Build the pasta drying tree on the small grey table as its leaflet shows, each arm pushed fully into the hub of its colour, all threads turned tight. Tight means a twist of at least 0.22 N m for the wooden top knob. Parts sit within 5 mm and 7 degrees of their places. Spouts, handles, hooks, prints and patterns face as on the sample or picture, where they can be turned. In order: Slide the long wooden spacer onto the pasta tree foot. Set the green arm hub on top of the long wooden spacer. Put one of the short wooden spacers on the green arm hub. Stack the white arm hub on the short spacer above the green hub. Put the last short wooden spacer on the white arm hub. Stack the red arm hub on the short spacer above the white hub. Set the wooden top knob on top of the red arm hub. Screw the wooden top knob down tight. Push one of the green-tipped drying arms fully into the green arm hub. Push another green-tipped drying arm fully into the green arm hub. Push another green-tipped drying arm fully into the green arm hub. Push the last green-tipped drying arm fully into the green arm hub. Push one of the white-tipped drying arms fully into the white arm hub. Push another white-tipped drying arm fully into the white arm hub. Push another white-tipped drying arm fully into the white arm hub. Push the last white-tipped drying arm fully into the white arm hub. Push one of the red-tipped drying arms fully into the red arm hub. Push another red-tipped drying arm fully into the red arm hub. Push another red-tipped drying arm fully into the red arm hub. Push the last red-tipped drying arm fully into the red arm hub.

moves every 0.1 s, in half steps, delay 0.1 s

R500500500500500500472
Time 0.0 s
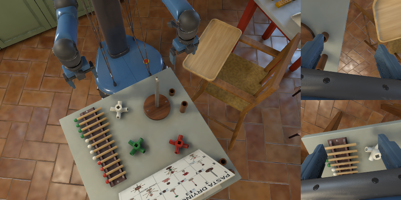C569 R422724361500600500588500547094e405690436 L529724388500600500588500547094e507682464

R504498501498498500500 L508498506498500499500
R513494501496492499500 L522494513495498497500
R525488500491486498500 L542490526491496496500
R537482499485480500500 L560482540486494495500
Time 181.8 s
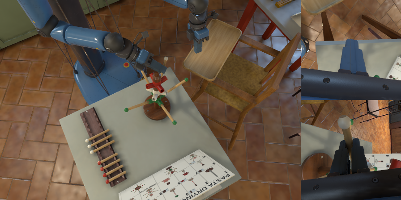C569 R508714364582551475538418457010e388694411 L548725396513595473537470412000e484681467

R492510475
R492510475
R493512473
R493512471 L500502494500500500500
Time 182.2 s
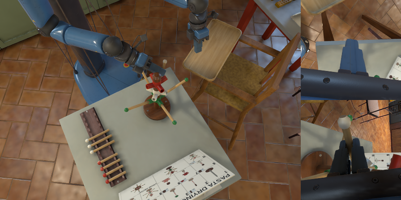C569 R507714363583551476538418457010e388694412 L548725397513595473537470412000e484681467

hold
hold
hold
R498508486499504504510
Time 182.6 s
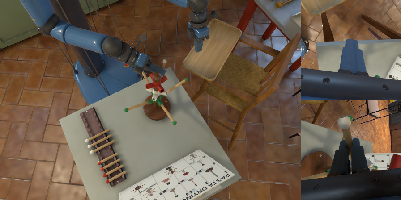C569 R507714363583551477538418457010e388694412 L548725397513595472537469412000e484681467

R501504496
R501502496
R499502494
R497502495
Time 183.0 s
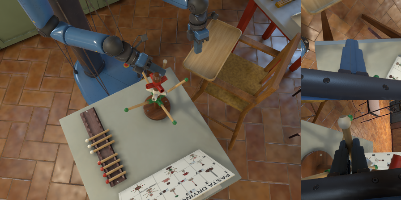C569 R507714362582552475539419457014e388694411 L547725395513595473537470412000e484681467

R496496501
R486490503
R472488505
R454492506504500501500
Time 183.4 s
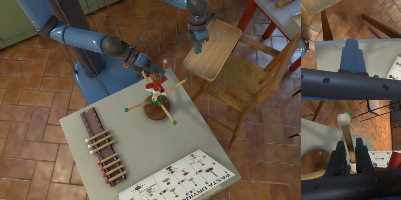C569 R505713362582552475539419457020e385693413 L548725395513595473537470412000e484681467

R439502503511500501500
R429520498520500505500
R425538488527500510500
R432548470532500510500
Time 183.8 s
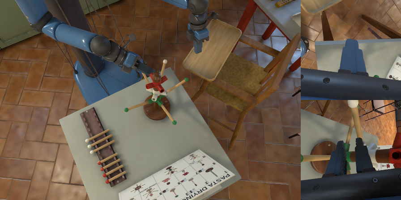C569 R491716362580557481541425448020e379692420 L547725395513595473537470412000e484681467

R439552454534498512500
R443550440534500512500
R443548432534502512500
R437548431532502512500
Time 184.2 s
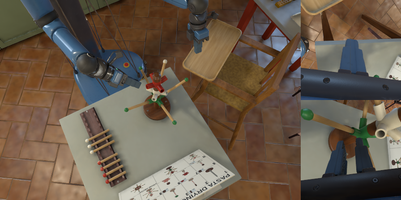C569 R477727352575566497546444431020e389693417 L548725396513595473537470412000e484681467

R430546435528504513500
R423544441526504514500
R422542444526504514500
R423538439524506514500
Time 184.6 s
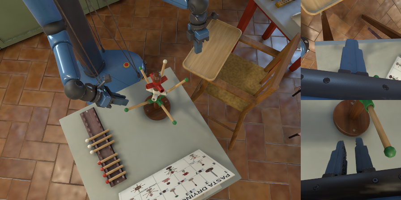C569 R462737338569571511549465420020e396694405 L548725395513595473537470412000e484681467

R423534433522506515500
R426530428520504515500
R428528428520504513500
R433528431518506514500
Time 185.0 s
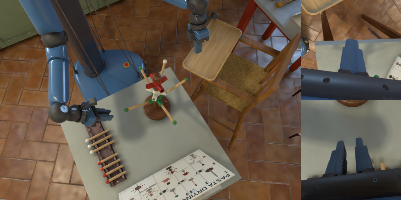C569 R445744323563575522548484414020e397692387 L548725395513595473537470412000e484681467

R439530439516504513500
R453534454513502509500
R467536467508502508500
R481530482503502505500
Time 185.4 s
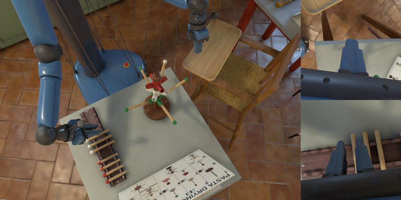C569 R433751311559576529546498411020e396686371 L548725395513595473537470412000e484681467

R492522494
hold
R500502500
hold
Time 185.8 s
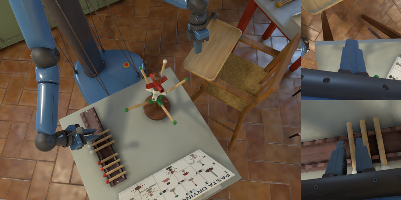C569 R431755310558576529546500411020e396685369 L548725395513595473537470412000e484681467

hold
R500510502
R500520502
R500526500
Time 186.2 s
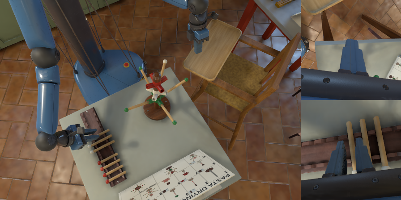C569 R431757310557576529546500411020e396685368 L548725395513595473537470412000e484681467

R500528500500500502500
R500522500
R500516500500500500489
R500510500
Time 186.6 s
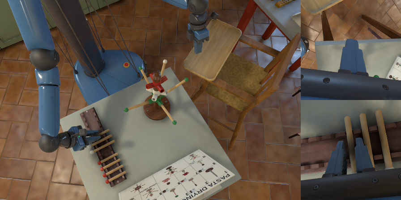C569 R431762310557577530546500411020e396683365 L548725395513595473537470412000e484681467

R500504500
hold
R500500500
hold
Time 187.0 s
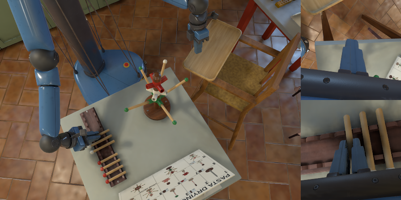C569 R431763310557577529546500411010e396683364 L548725395513595473537470412000e484681467

hold
R500500500500500500497
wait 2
R500486500
R500468502
R506450509499504502500
R516440521498508507500
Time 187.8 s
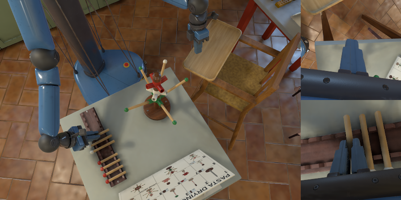C569 R431758310557577529545500411010e396686370 L548725395513595473537470412000e484681467

R526436537497514511500
R535438547493518514500
R543438555492522517500
R548438560492526517500
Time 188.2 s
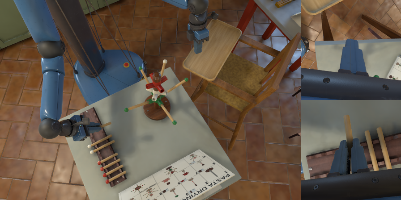C569 R438745318552583519535500406010e398692389 L548725395513595473537470412000e484681467

R549438564490528517500
R551440563487528516500
R553440563487528514500
R555440562486530512500
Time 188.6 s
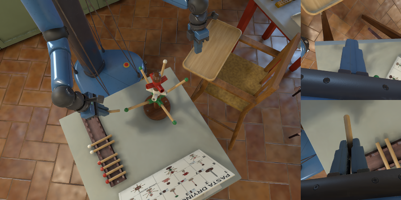C569 R450730333541591499512493401010e396694406 L548725395513595473537470412000e484681467

R557440560488530509500
R557440560487528507500
R556444556487526507500
R555450552487526505500
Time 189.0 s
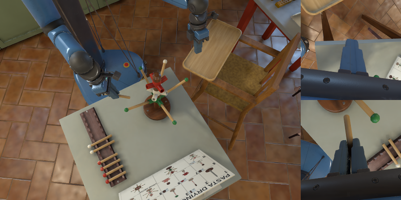C569 R461718345533593483493484401010e393694410 L548725395513595473537470412000e484681467

R553462538488520503500
R552478524492514502500
R542492512496508501500
R529500501
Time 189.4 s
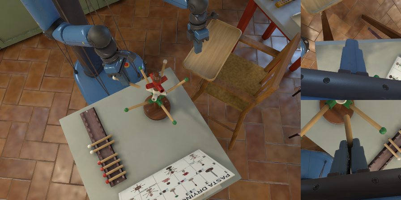C569 R473711352528592471480476405010e397694407 L548725395513595473537470412000e484681467

R514502498
R504500499
hold
hold
